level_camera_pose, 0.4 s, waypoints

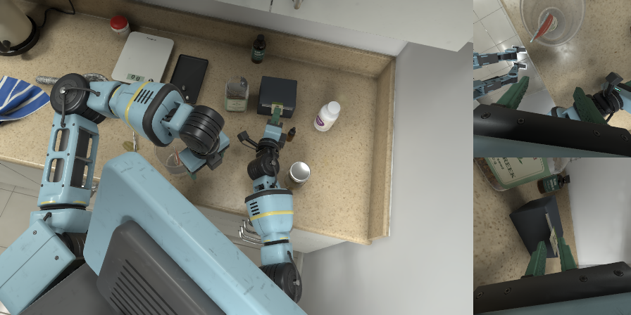R 175 886 495, 25 20 95, 5 -98 19, 22. L -36 767 278, 1 100 1, 75 -1 66, 80. Base. Camera 962, 5 93 36, 100 -5 0
R544722374525520595505402519022 L491692320501600501575499566080 B500500500

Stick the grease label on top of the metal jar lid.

R544722374526520595505402519000
